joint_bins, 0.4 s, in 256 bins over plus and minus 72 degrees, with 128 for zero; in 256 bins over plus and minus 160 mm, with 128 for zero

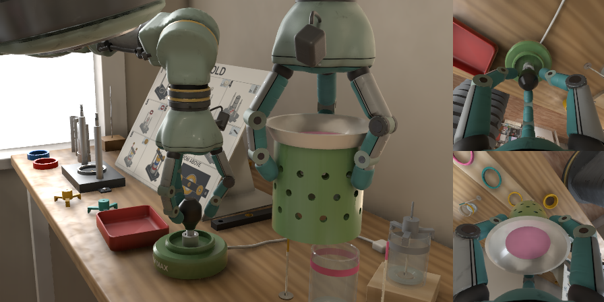R joints 108 51 -92 78 -129 130 57, 538 -389 230, 0 -1 -100, -23 97 -1, 80, tips 0 -47 146, 38 25 147, -44 26 147. L joints 94 -8 -97 60 -115 104 4, 538 -109 91, 0 0 -100, 86 -51 -1, 42, tips 0 29 147, 26 -15 146, -25 -15 147. Torso joints 282. Base. Camera 222 -760 368, 49 84 -25, 87 -50 1

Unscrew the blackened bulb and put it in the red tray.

128 128 128 128 128 128 128 116 128 128 128 128 128 128 128 128 128 128 127 128 127 129 129 126 72 128 124 128 125 129 127 130 129 128 128 128 128 128
